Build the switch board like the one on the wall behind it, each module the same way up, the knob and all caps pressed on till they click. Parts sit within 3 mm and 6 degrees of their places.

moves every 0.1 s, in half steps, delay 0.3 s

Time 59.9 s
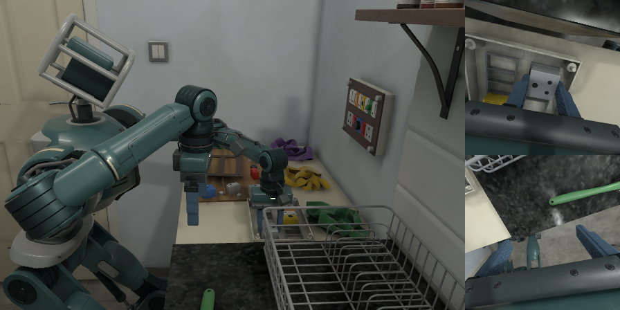C521 R483595418499600500494500400110e430569373 L527647481500600500400500496044e484594543

L500504500500500500511
hold
hold
hold
L500496500
L502486501
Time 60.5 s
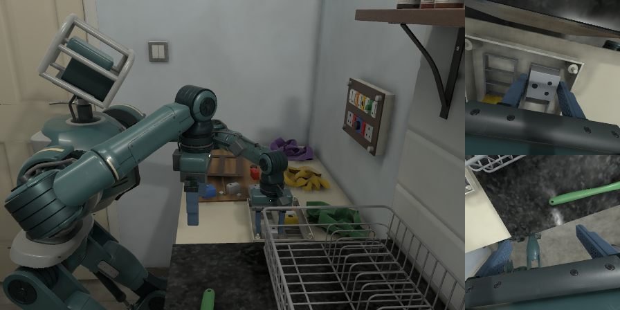C521 R483595418499600500494500400110e430569373 L527648481500600500400500496055e484595543

L502472501
L499454502e501470498
L498440512500494500504e500462511
L497444542500480500500e504468540
L496460573500464500500e504482574
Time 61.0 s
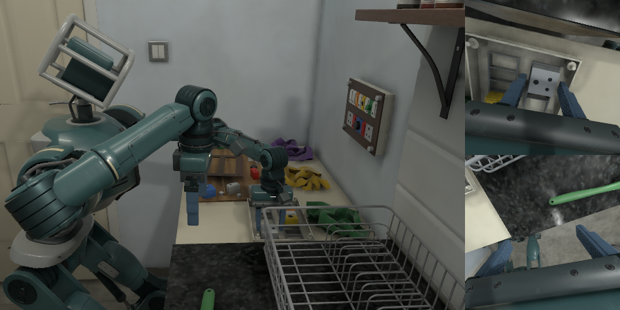C521 R483595418499600500494500400110e430569373 L527644481500600500400500496055e484594543

L497478606500448500500e499488606
L494490626500438500500
L491498638499432502500
L491500640501430503500
L491502638501432503500e462502612
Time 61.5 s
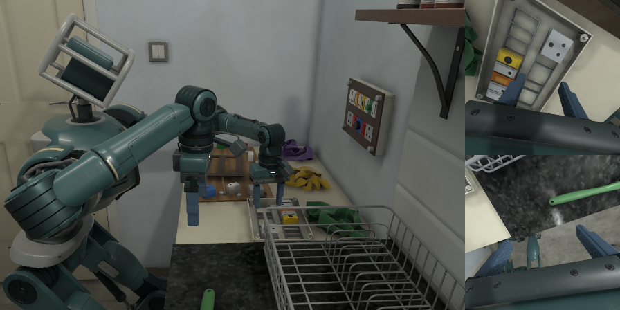C521 R483595418499600500494500400110e430569373 L526633499501600500406501467059e484587558

L491500638502432501500e454498607
L491500638500432500500e448500600
L493500638500432500500
L493500638501432503500
L492500636501432503500
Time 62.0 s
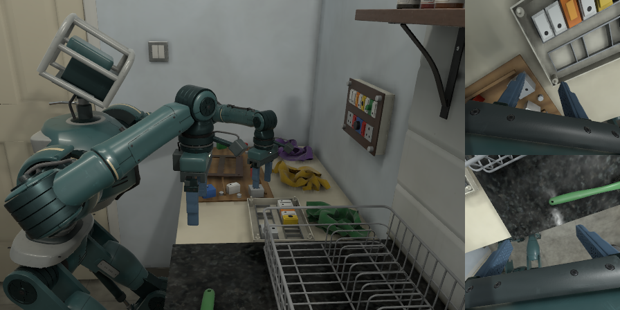C521 R483595418499600500494500400110e430568373 L524633535501600500443500418059e476588589

L491500631502434501500
L493502621502440501500e447500551
L493508598500452500500
L495514571500466500500
L498518540502480501500
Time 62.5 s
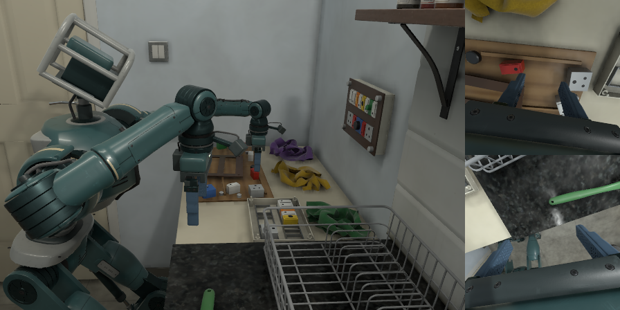C521 R483595418499600500494500400110e430568373 L523633570500600500501500400059e461590610

L501518515
L501512503
hold
hold
hold
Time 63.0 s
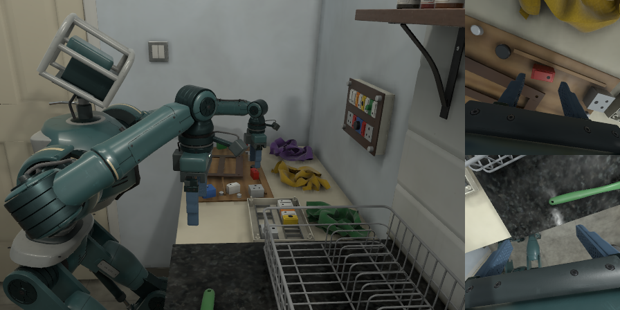C521 R483595418499600500494500400110e430568373 L522637583500600500523500403059e454591616

hold
L500510500500498500500
L500522500500496500500
L500536500
L503542499
L500536500
L500522500501498498460
L500510500501498498460
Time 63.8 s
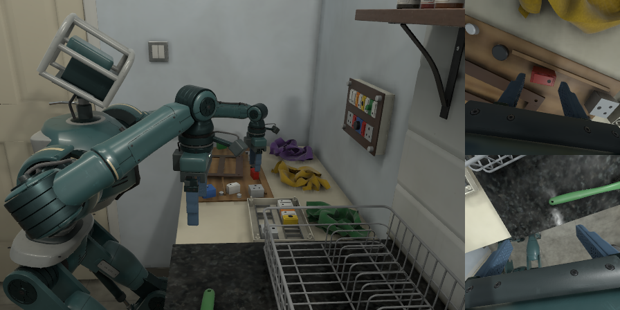C521 R483595418499600500494500400110e430568373 L522641583500600500525500403059e454592616

L501504498500500500460
L500502500500500500460
L500500500500500500490
L500500500500500500490
L500500500500500500490
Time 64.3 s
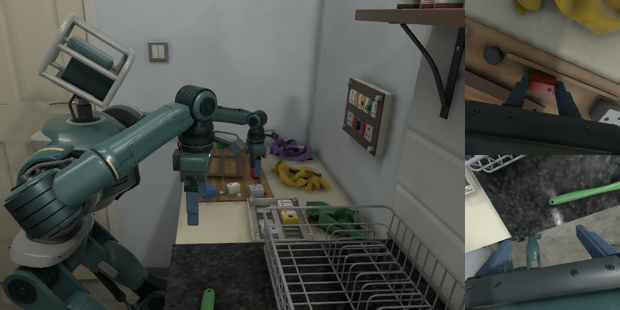C521 R483595418499600500494500400110e430568373 L522647583500600500525500403044e454594616

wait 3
L500488500
L500474500
L501452498498502499500
L501438492499506502500
L503440469499518502500e519472484
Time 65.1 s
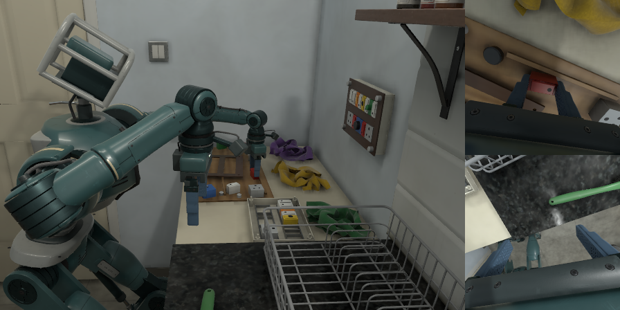C521 R483595418499600500494500400110e430568373 L522646583500600501525501403044e454594616

L506452438500532500500
L505470406500550500500
L506486381500566500500
L507496368500572500500
L508500364498574499500e558490430
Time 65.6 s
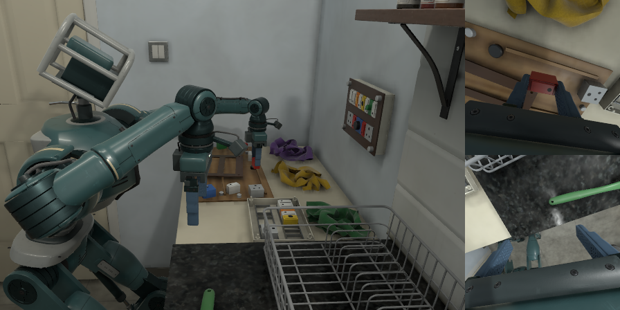C521 R483595418499600500494500400110e430568373 L523633577500600500513500401044e457589613

L508500364498574499500
L510500365498574499500
L508500364500574500500
L507500366500574500500
L507500366500576500500e535492394
